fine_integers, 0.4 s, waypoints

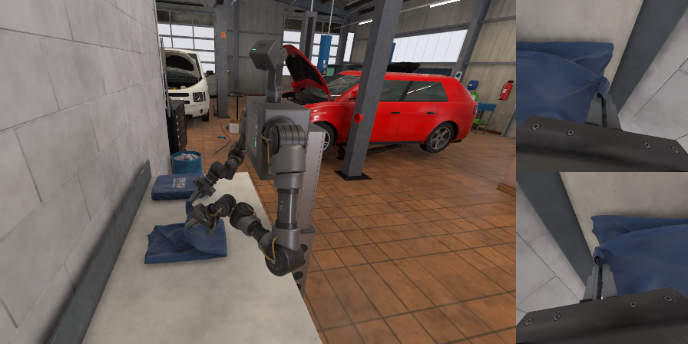R 412 -116 168, 70 34 -63, -67 0 -74, 5. L 412 93 169, 70 -34 -63, 67 0 74, 4. Base. Camera 330 976 805, -21 -89 -40, -98 21 4
41226,-11619,16768,-17398,14941,-4365,475,41205,9289,16937,17349,14870,4322,420,0,0,0

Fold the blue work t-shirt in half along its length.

41093,-11635,16828,-17392,14943,-4368,0,41064,9304,16985,17350,14864,4329,0,0,0,0
